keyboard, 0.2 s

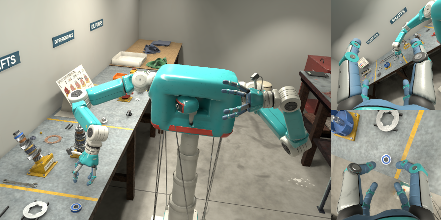R -304 809 967, -29 93 -24, 55 36 76, 61, tips 0 -37 123, 37 0 123, 0 37 123, -37 0 123. L 239 391 922, -98 14 13, 11 -12 99, 126, tips 0 73 123, 73 0 123, 0 -73 123, -73 0 123. Base. Camera 957, 3 43 90, 100 -6 0

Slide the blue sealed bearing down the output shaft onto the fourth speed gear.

-
